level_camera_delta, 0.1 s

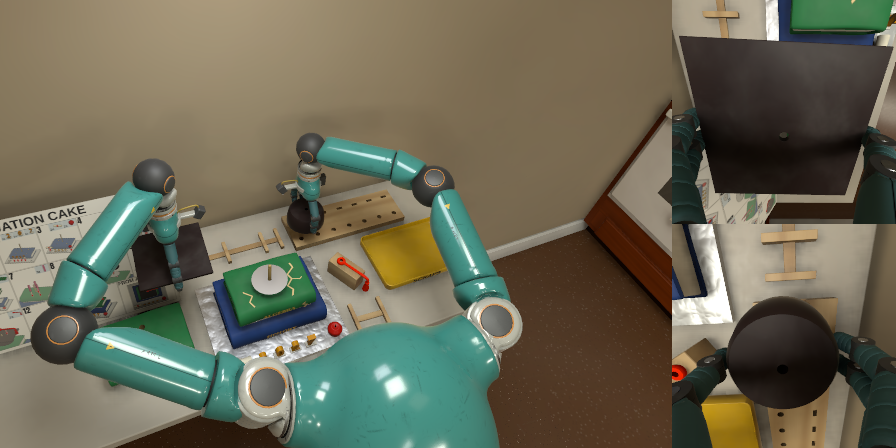R 28 1030 910, 0 100 0, -41 0 91, 93, tips 0 -58 146, 12 52 147, -12 52 147. L -260 911 655, 0 100 0, 37 0 -93, 126, tips 0 80 143, 12 -80 143, -12 -80 143. Base. Camera 1133, 8 76 65, 99 -11 0

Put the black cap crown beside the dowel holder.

R503532510501500500486t500510501i500493500m500493500 L500499500t500493503i500506503m500505502 B500500500
